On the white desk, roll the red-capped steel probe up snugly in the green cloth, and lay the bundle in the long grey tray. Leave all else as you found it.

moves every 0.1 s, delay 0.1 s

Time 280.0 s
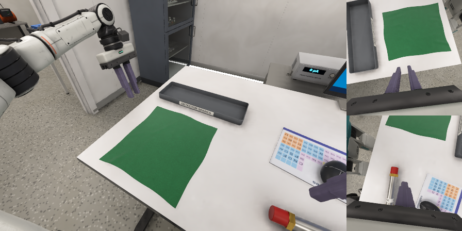C542 R576590285477597511543500590000e630527210 L461588376525596484447500415024e417534318

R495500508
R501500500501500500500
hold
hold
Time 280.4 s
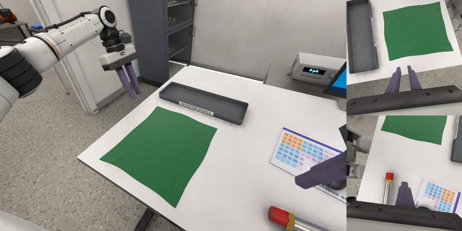C542 R574590289477597511544500590000e629525218 L462589377525596484447500415024e418535318

R505503485500499500534 L500500500
R510505469500498500540
R513506463500498500540
R512506465500498500540
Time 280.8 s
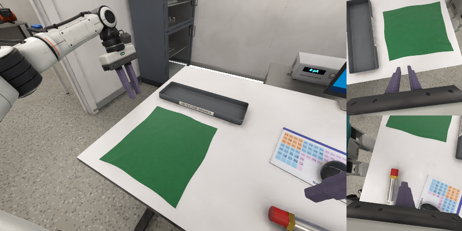C542 R577592280477597511542500591000e630527211 L462589377525596484447500415024e418535318

R510506469500498500540
R509505473499498500528
R506502484499499500500
hold
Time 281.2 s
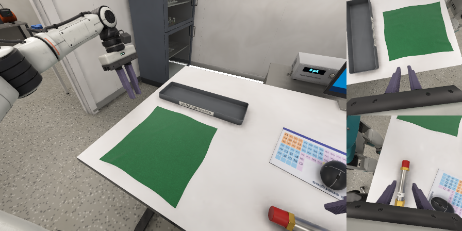C542 R581594268476597511540500592056e631532195 L462589377525596484447500415024e418535318

R500500500
hold
R500504500
R499519498
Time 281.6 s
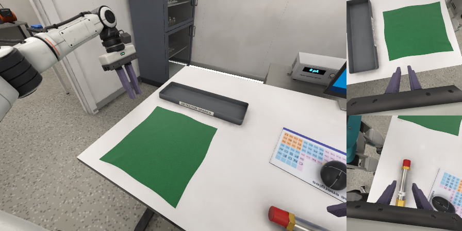C542 R581594267476597510540500592056e631533193 L462589377525596484447500415024e418535318

R499533497500501500500
R500532497
R500523499
R500512500
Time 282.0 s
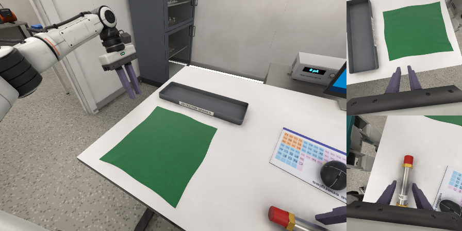C542 R581606266476597510541500591056e631535193 L462589377525596484447500415024e418535318

R500504500
hold
R500500500500500500460
R500500500500500500460
R500500500500500500460
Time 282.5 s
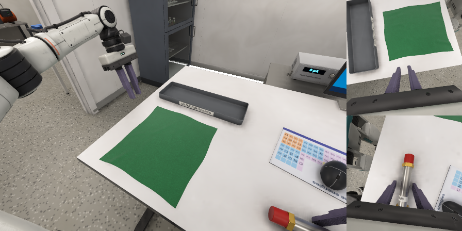C542 R581608266476597511541500591056e631536193 L462589377525596484447500415024e418535318

hold
R500499500500500500465
hold
R499497501
R497482503
